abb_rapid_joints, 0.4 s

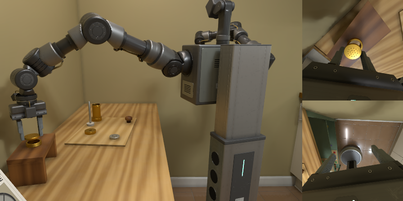R joints 121 13 -123 76 -72 35 150, 606 -180 1082, 0 0 -100, 0 -100 0, 110. L joints 31 121 -107 68 -24 47 87, -47 849 969, 0 0 -100, 41 -91 0, 51. Torso joints 728. Base. Camera -897 639 1283, 93 -28 -23, -28 -96 0
T_ROB_R: MoveAbsJ [121.0,12.6,-123.3,76.1,-72.5,35.4,150.0], vmax, fine, tool0;
T_ROB_R: g_MoveTo 110.0;
T_ROB_L: MoveAbsJ [31.3,121.1,-107.0,68.1,-24.4,46.8,87.2], vmax, fine, tool0;
T_ROB_L: g_MoveTo 51.1;
Set_torso [728.3];
Set_base [0.0,0.0,0.0];

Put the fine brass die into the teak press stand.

T_ROB_L: MoveAbsJ [31.5,120.9,-107.0,68.2,-24.4,46.3,87.3], vmax, fine, tool0;
T_ROB_L: g_MoveTo 41.3;
